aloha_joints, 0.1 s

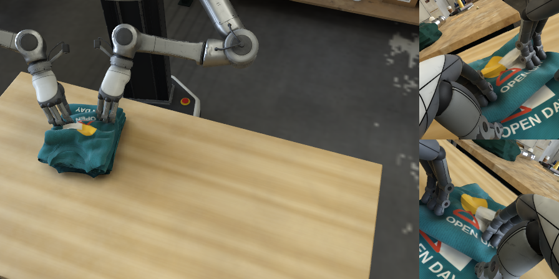R joints 67 55 -93 129 12 -56 102, 565 -50 885, 11 25 -96, 94 30 18, 34, tips 14 26 135, 25 76 135, 7 76 135, -11 76 131. L joints 47 45 -72 135 9 -85 95, 538 62 886, 16 -20 -97, -98 4 -18, 33, tips 14 -26 134, 25 -75 136, 6 -75 135, -11 -77 131. Torso joints 689. Base. Camera 1370 457 1908, -60 -6 -80, -10 100 0
[0.818, 0.793, -1.260, 2.355, 0.165, -1.491, 1.658, 0.32, 0.014, -0.026, 0.134, 0.025, -0.075, 0.136, 0.006, -0.075, 0.135, -0.011, -0.077, 0.131, 1.169, 0.964, -1.619, 2.247, 0.214, -0.985, 1.773, 0.33, 0.014, 0.026, 0.135, 0.025, 0.076, 0.135, 0.007, 0.076, 0.135, -0.011, 0.076, 0.131, 0.689, 0.000, 0.000, 0.000]

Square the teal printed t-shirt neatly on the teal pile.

[0.814, 0.791, -1.261, 2.346, 0.162, -1.482, 1.657, 0.32, 0.014, -0.026, 0.134, 0.025, -0.076, 0.136, 0.006, -0.076, 0.135, -0.011, -0.077, 0.131, 1.164, 0.960, -1.620, 2.237, 0.213, -0.980, 1.773, 0.33, 0.014, 0.026, 0.135, 0.025, 0.076, 0.135, 0.007, 0.076, 0.135, -0.011, 0.077, 0.132, 0.689, 0.000, 0.000, 0.000]
